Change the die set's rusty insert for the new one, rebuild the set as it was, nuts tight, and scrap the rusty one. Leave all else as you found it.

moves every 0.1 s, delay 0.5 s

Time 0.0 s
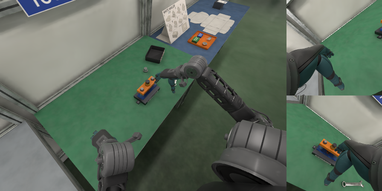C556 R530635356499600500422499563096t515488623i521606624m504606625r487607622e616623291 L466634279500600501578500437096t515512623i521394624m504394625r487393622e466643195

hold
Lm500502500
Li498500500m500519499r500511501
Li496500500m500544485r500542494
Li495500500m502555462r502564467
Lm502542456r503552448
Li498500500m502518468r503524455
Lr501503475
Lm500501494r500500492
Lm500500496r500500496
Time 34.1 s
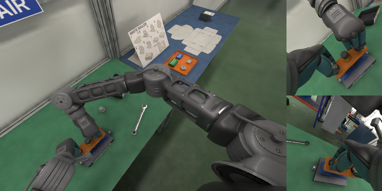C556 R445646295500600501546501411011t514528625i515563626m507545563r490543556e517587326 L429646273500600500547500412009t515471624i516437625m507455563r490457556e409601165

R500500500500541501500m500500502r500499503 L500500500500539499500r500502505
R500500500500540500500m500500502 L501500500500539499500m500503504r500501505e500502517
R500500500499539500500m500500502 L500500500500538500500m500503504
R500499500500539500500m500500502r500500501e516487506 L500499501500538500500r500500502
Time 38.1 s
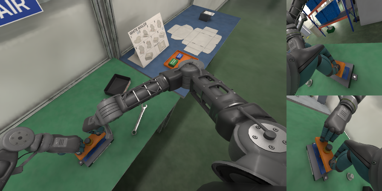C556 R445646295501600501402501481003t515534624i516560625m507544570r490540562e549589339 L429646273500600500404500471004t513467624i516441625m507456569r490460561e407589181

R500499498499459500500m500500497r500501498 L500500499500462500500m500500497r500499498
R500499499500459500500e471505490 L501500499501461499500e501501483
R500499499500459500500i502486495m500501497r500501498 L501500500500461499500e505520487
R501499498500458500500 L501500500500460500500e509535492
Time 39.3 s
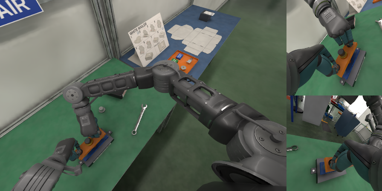C556 R445645295499600499545500411004t515533624i516559625m507545563r490542556e517588327 L428646273500600500548500412004t513467624i516441625m507456563r490458556e409601164

hold
hold
R501500499501505500500t500514496i501490497r500501500 L501500501499505501500t504486496i502512496
R501500499501512500500t500505499i500496499r500501500 L501500501499512500500t502495499i501504499
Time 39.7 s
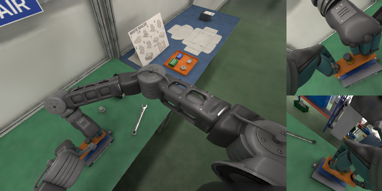C556 R445645295500600499581500441004t516533624i516559625m507545563r490542556e508585320 L429646273500600500583500444004t514467624i516441625m507455563r490457556e412605174

R501500499500524499500t500499500i500501500r500499500 L500500501500524500500t500501500i500499500
R501500499500535499500t500497500i500503500r500499500e522505517 L500500501500535500500t500503500i500497500e492486474
R501500500501544500500 L500501500499545500500t500503500i500497500
R501500501501549500500 L500501500499550500500
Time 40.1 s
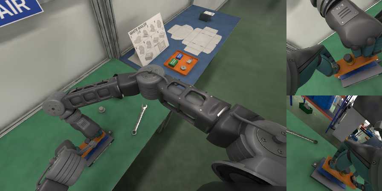C556 R445645295500600500581500441005t517533624i516559625m507545563r490543555e508585320 L429646273500600500582500443004t514467624i516441625m507455563r490457556e411605174

R501501501500548500500e540503523 L500500500500549500500e492476483
R501501501500544500500 L500500500500545499500
R500500500500541500500t501501499 L499499500500542499500i499499500m500500502r500501503
R501500500500540500500 L499500500500541499500m499500504r500502506
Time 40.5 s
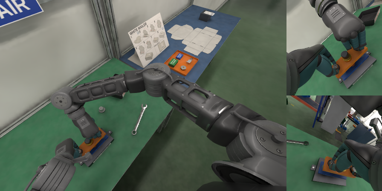C556 R445645294500600500546500411010t516529625i516562625m507545563r490542556e517587326 L429645273500600500547500412009t514471624i516437625m507455563r490457556e409600165

R501500500500540500500e532493513 L500500501500541499500t501500500m499501504r500503507
R500500500500540500500 L500500501500541500500m500501507r500502506
R499500500500539500500 L501500500500540500500m500500505r500501504
R500500500500538500500 L501500499500539500500m500499504
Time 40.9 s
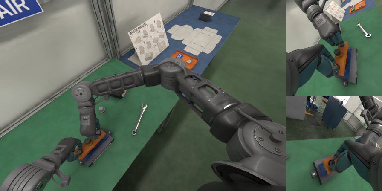C556 R445646294500600501482501402010t516529624i516563625m507545563r490542556e532588335 L429646273499600500482500402010t514471624i516437626m507455563r490457556e406592161

R500500500500537500500 L500500500500539500500m500500502
R500500500500536500500t500500501i500501500m500500502r500499503e512503502 L500500501500538500500m500500502
R500500501500536500500t499500500m500499507r500499505e509522497 L500499500500537500500r500500501
R500500500500541501500t499500500i500502500m500499505r500498506e507539492 L500500499500541500500m500500502
